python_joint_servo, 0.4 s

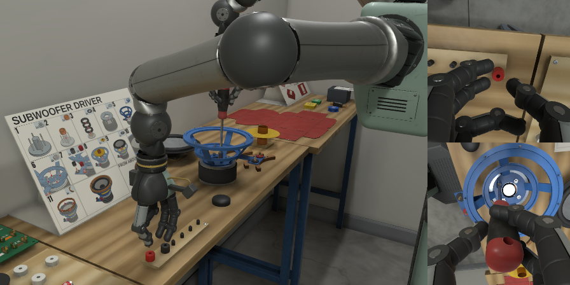R joints 143 -8 -138 98 -31 47 -158, 499 23 1116, -1 -5 -100, 99 -11 -1, 29, tips 0 -20 144, 23 -1 141, 0 26 146, -23 3 143. L joints 109 75 -126 106 -73 0 29, 432 465 922, -1 0 -100, 1 100 0, 18, tips 0 18 145, 23 -15 147, 0 -17 146, -23 20 108. Torso joints 785. Base. Camera -15 1076 1380, 43 -84 -32, -88 -47 3
right.servo_j([2.490, -0.139, -2.408, 1.703, -0.544, 0.815, -2.755])
right.gripper.move(0.029)
right.move_thumb(0.000, -0.020, 0.144)
right.move_index(0.023, -0.001, 0.141)
right.move_middle(0.000, 0.026, 0.146)
right.move_ring(-0.023, 0.003, 0.143)
left.servo_j([1.909, 1.311, -2.197, 1.851, -1.273, 0.001, 0.500])
left.gripper.move(0.018)
left.move_thumb(0.000, 0.018, 0.145)
left.move_index(0.023, -0.015, 0.147)
left.move_middle(0.000, -0.017, 0.146)
left.move_ring(-0.023, 0.020, 0.108)
torso.move(0.785)
base.move(0.000, 0.000, 0.000)

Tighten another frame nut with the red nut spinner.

right.servo_j([2.489, -0.174, -2.415, 1.681, -0.560, 0.840, -2.757])
right.gripper.move(0.014)
right.move_thumb(0.000, -0.014, 0.143)
right.move_index(0.023, -0.002, 0.140)
right.move_middle(0.000, 0.019, 0.145)
right.move_ring(-0.024, 0.002, 0.142)
left.servo_j([1.909, 1.312, -2.197, 1.850, -1.272, 0.001, 0.499])
left.move_index(0.023, -0.014, 0.147)
left.move_middle(0.000, -0.018, 0.146)
